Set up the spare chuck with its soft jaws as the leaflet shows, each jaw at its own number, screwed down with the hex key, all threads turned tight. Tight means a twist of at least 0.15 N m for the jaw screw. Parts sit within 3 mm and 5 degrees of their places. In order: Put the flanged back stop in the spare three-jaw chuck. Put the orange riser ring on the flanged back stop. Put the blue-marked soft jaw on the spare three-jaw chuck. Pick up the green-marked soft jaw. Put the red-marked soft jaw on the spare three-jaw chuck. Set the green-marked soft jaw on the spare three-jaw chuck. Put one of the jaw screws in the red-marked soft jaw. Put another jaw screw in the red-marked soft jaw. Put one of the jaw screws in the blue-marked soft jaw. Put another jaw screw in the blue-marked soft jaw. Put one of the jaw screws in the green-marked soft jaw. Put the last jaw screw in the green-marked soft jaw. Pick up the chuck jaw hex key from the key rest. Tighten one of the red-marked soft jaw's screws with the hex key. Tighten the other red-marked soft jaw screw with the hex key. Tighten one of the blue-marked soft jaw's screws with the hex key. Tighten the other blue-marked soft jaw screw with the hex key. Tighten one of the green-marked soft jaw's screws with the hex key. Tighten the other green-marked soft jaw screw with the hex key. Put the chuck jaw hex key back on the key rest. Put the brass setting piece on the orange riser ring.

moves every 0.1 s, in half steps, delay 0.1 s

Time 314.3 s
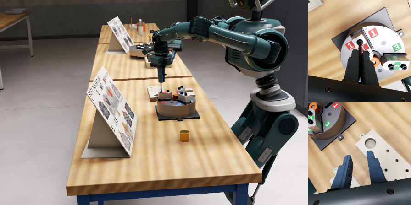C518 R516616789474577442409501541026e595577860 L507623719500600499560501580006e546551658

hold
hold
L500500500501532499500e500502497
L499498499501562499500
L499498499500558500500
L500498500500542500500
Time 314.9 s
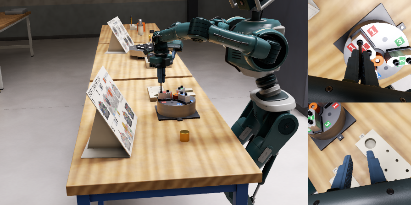C518 R516616789475577442409501541026e595577860 L507623718500600499582500557006e546553657

L500498500500534500500
L499496501500532500500e500500500
L499496501500524500500
L499498501500516500500
L500500500500498500500
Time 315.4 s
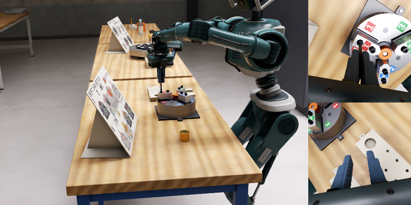C518 R516616789474577442409501541026e595577860 L507623718500600499593500537006e545554657

L500500500500492500500
L500500500
hold
hold
L500492500
L500484500500492500500
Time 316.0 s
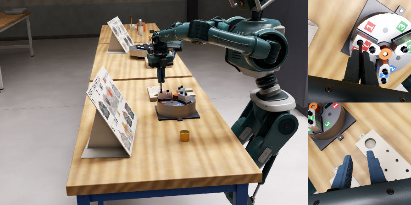C518 R516616789475577442409501541026e595577860 L507623718501600499592500540006e545554657

L503470500500456500500
L504456501499420501500e513464504
L509468502500402500500e513460509
L510480504500398500500e512468508
L513490504500396500500e512472508
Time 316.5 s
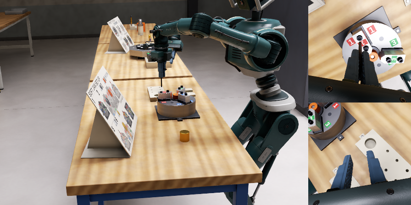C518 R516616789474577442409501541026e595577860 L508615719500600499545501589006e548546658

L513496504500398500500e512474508
L514500505500398500500e510476509
L514500505500398500500e512472511
L516500504500398500500e515470513
L516500504500396500500e516470515
